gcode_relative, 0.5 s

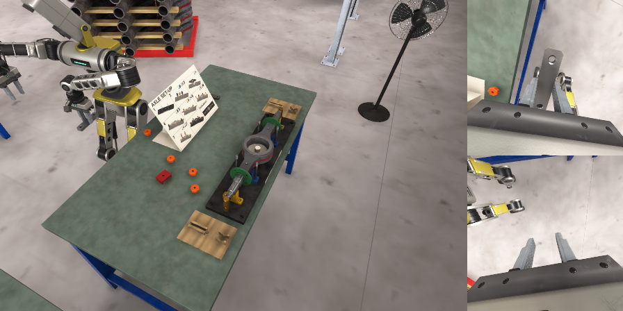R 375 -185 1116, 0 0 -100, 100 2 0, 41. L 325 137 1010, 0 0 -100, 0 -100 0, 30. Base. Camera 1096 1180 1933, -64 -23 -74, -34 94 1

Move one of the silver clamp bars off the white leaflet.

T2 G91 G1 X-0.8 Y0.6 Z0.5 A0.0 B0.0 C0.0 S0.4
M100 (base) -58.5 0.0 -0.2
